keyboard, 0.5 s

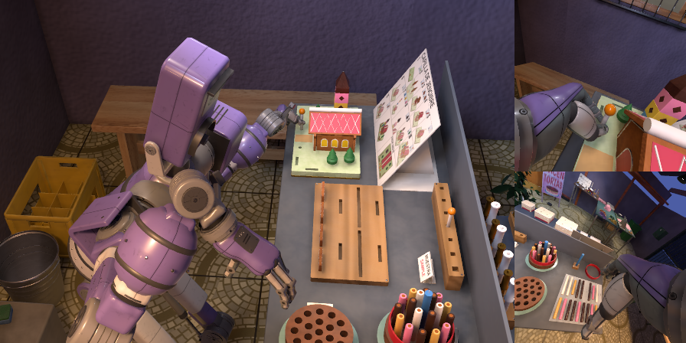R -25 887 701, 0 100 0, 92 0 -39, 96, tips 15 -12 123, 21 106 124, 4 106 125, -13 107 122. L 106 1308 1728, 71 63 30, 40 -2 -92, 0, tips 16 -36 124, 16 -56 125, 7 -45 62, -10 -42 56. Base. Camera 2171, -2 66 75, 100 3 0

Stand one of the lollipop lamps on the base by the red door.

L> f5
